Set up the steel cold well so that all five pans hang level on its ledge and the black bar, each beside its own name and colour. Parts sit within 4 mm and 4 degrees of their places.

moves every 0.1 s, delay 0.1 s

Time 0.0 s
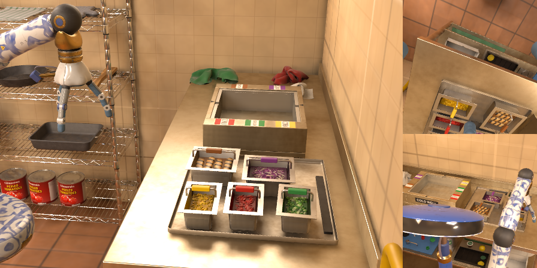C524 R421621561499600500526500597142t500418647i571541647m429541647e352597579

hold
R500498500
R500493500e500494500
R500488500e499486500
R500482500e499481500
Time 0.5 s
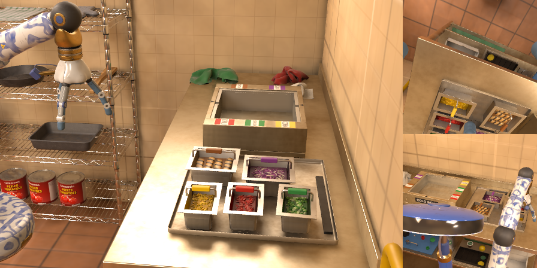C524 R421618561499600500526500597142t500418647i571541647m429541647e352595579

R500477500e502480500
R500474500e504481499
R500477500e502481499
R500480500e500480500
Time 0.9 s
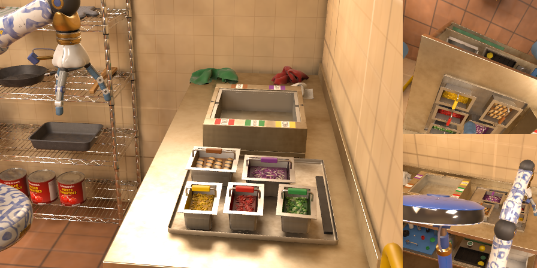C524 R421608561499600500526500597142t500418647i571541647m429541647e353588578

R500480500e500479500
R500480500e500479500
R500480500e500480500
R500479500e500480500
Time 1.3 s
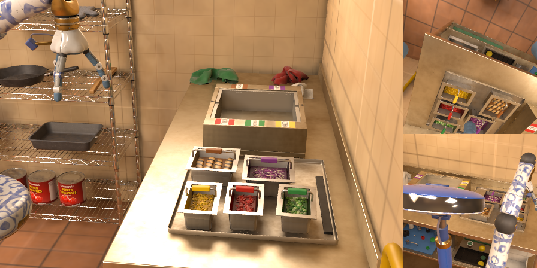C524 R421599561499600500526500597142t500418647i571541647m429541647e353579578

R500478500e501480500
R500480499e500480500
R500481500e499480500
R500481500e499479500
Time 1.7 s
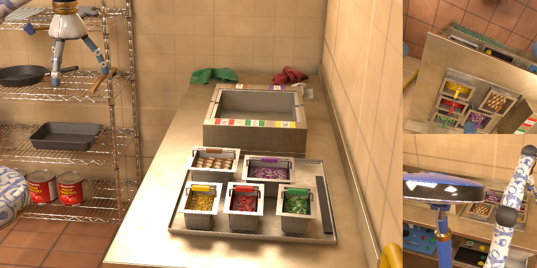C524 R421590561499600500526500597142t500418647i571541647m429541647e353570578

R500480500e499479500
R499481500e498479501
R499485500e496478501
R500491500e496484501
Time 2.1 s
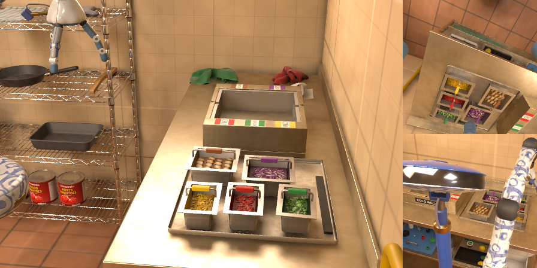C524 R421582561499600500526500597142t500418647i571541647m429541647e353561579

hold
R500499500
hold
hold
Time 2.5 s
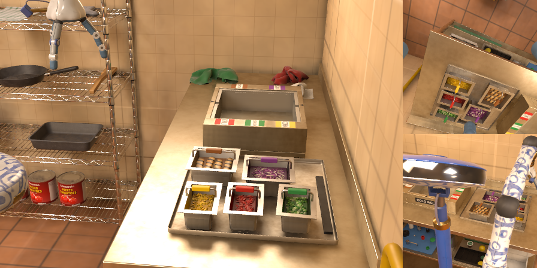C524 R421580561499600500526500597142t500418647i571541647m429541647e352557579

hold
B501502500
B505508501
B509515503
B513522504
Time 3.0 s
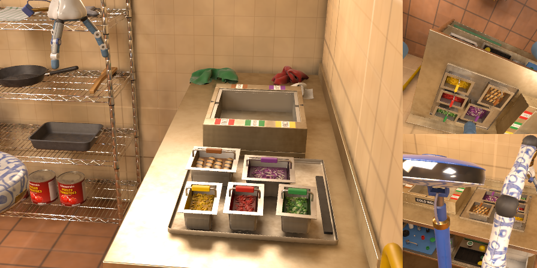C524 R422580563500600500526500597142t500418647i571541647m429541647e353557580

B517528505
B521534506
B524540506
B527545507
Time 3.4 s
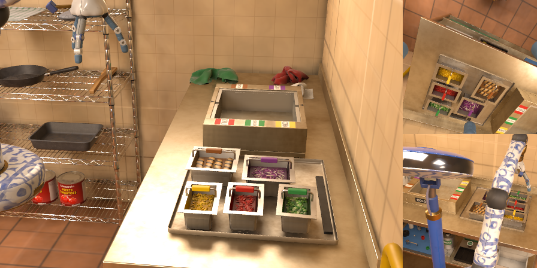C524 R437580578499600500524500597142t500418647i571541647m429541647e367557594

B529550508
B531553509
B533556509
B535558510
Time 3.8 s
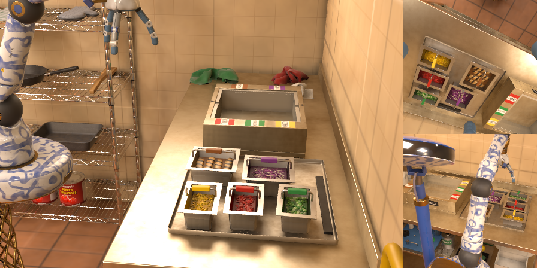C524 R453580598499600500521500598142t500418647i571541647m429541647e381557610

B535559510
B535559510
B535558510
B534557509
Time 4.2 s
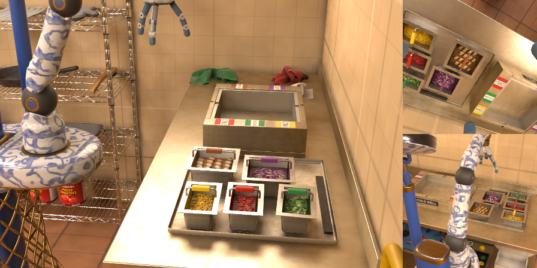C524 R475580624499600500518500598142t500418647i571541647m429541647e402557633

B533556509
B531553509
B529548508
B527544507
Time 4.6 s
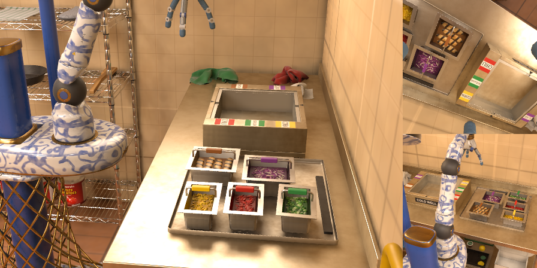C524 R494580649499600500516501599142t500418647i571541647m429541647e421557656

B523539506
B520533506
B516526505
B512520503
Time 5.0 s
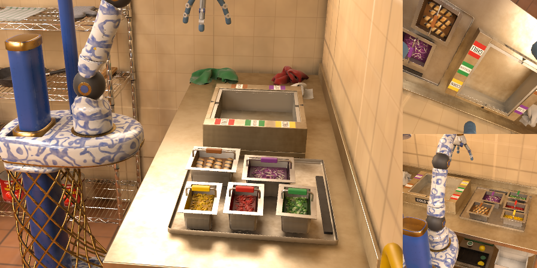C524 R507580666499600499514501599142t500418647i571541647m429541647e435557673

B508513502
B504506501
hold
hold
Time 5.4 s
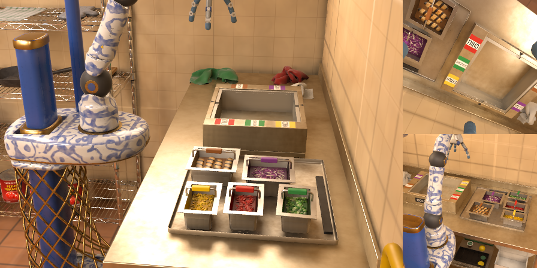C524 R511580670499600499513501599142t500418647i571541647m429541647e440557679

hold
hold
hold
R497507493500504500500
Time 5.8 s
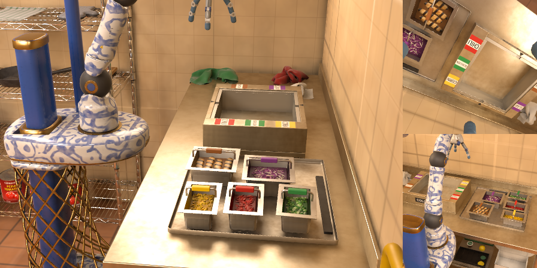C524 R510580670499600500513500599142t500418647i571541647m429541647e440557678

R494516486500508500500
R491525477500512500500
R489532470500516500500
R488536467500518500500
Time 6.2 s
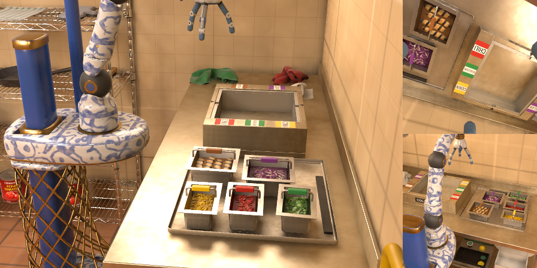C524 R507589662499600500528500596142t500418647i571541647m429541647e434555678

R487537466500519500500
R487536466499519499500
R487537466499519500500
R487537466499519500500
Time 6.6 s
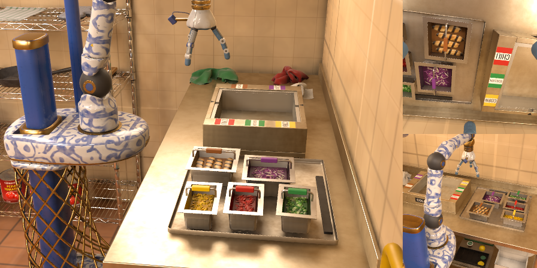C524 R501606647500600500554500584142t500418647i571541647m429541647e427553677

R488537466499519500500
R487537466500518500500
R487537467500518500500
R488537467499519500500
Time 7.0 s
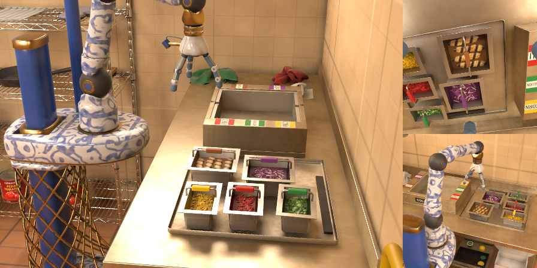C524 R495625630499600501578500563142t500418647i571541647m429541647e427553673

R487536466499519500500
R487537466499519500500
R487537466499518500500
R488537466499518500500
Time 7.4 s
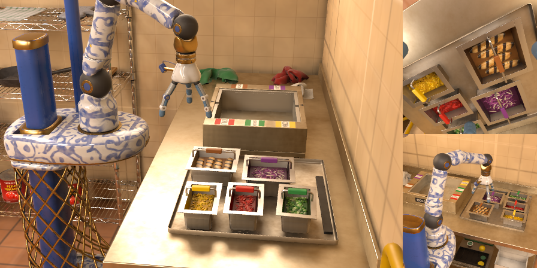C524 R490640617499600500591501541142t500418647i571541647m429541647e430555670

R487537466499519500500
R487537466499519499500
R487537466500518499500
R488537467500518500500
